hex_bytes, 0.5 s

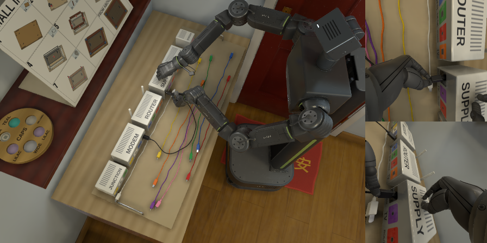R -68 1287 822, -35 93 10, -82 -26 -50, 0, tips 10 33 102, 13 51 105, 5 37 62, -8 33 55, -18 33 50. L -8 1346 758, -45 43 78, 11 -84 53, 0, tips 11 -34 104, 13 -47 106, 5 -37 59, -8 -34 53, -17 -33 48. Base. Camera 1397, 3 91 41, 100 -3 0

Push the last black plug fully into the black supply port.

8157EF820800800800A727FB7F380180080080080080080080080080080080080083F82E83B800800800FFF80C7C47E780E8377E78017FF7E08038037D37FE7FF7DE800800800
